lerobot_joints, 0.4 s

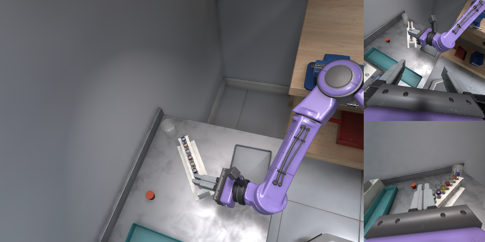R joints 87 36 62 108 -32 86 90, 624 -126 129, 97 -3 -23, -3 -100 0, 5. L joints 159 43 25 133 -14 -18 136, 435 71 261, 30 -68 -67, -92 -38 -2, 94. Torso joints 768. Camera 440 69 884, 34 -42 -84, -92 -34 -20
{"right_j1.pos": 86.9, "right_j2.pos": 36.4, "right_j3.pos": 62.1, "right_j4.pos": 107.9, "right_j5.pos": -31.5, "right_j6.pos": 86.2, "right_j7.pos": 89.9, "right_grip.pos": 5, "left_j1.pos": 158.6, "left_j2.pos": 42.7, "left_j3.pos": 24.9, "left_j4.pos": 132.6, "left_j5.pos": -14.4, "left_j6.pos": -18.1, "left_j7.pos": 136.1, "left_grip.pos": 100, "t1.pos": 767.6}

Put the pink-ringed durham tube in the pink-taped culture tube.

{"right_j1.pos": 86.2, "right_j2.pos": 36.0, "right_j3.pos": 61.8, "right_j4.pos": 107.1, "right_j5.pos": -32.3, "right_j6.pos": 86.0, "right_j7.pos": 90.7, "right_grip.pos": 6, "left_j1.pos": 158.6, "left_j2.pos": 42.7, "left_j3.pos": 24.9, "left_j4.pos": 132.6, "left_j5.pos": -14.4, "left_j6.pos": -18.2, "left_j7.pos": 136.1, "left_grip.pos": 100, "t1.pos": 767.7}
